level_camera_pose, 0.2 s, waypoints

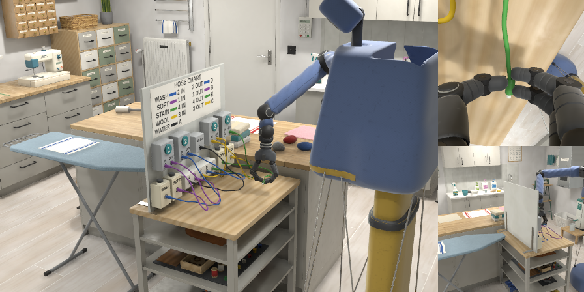R 208 1067 2578, -5 99 -14, 96 1 -28, 5, tips 0 -16 158, 15 8 161, -15 13 160. Base. Camera 1134, -1 32 95, 100 2 0
R552767895495599486596501472005t500500500i500500500m500500500 B500500500

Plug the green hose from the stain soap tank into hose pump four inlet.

R551758893490598486588502452000t500503499i500495498m500496499
